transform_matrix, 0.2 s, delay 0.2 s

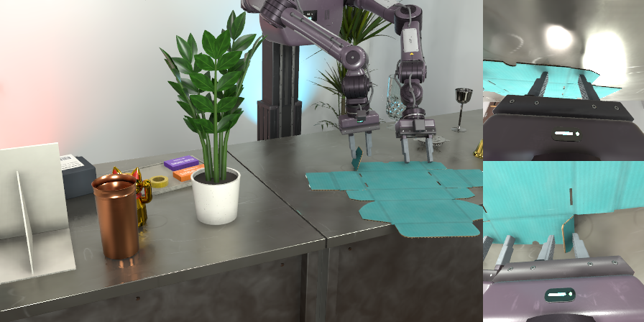R 626 -174 46, 7 12 -99, -46 -88 -14, 35. L 696 -7 18, 51 -25 -82, 45 89 0, 60. Base. Camera 1797 -1208 603, -82 44 -36, 48 88 -1
right matrix: 0.887 -0.457 0.068 0.626 -0.462 -0.878 0.122 -0.174 0.004 -0.140 -0.990 0.046; gripper: 0.035
left matrix: -0.734 0.452 0.507 0.696 0.373 0.892 -0.254 -0.007 -0.567 0.003 -0.824 0.018; gripper: 0.060
base: 0.000 0.000 0.000

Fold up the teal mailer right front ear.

right matrix: 0.887 -0.463 0.005 0.614 -0.463 -0.887 0.001 -0.200 0.004 -0.003 -1.000 0.027; gripper: 0.024
left matrix: -0.737 0.455 0.500 0.695 0.378 0.890 -0.254 -0.008 -0.561 0.002 -0.828 0.011
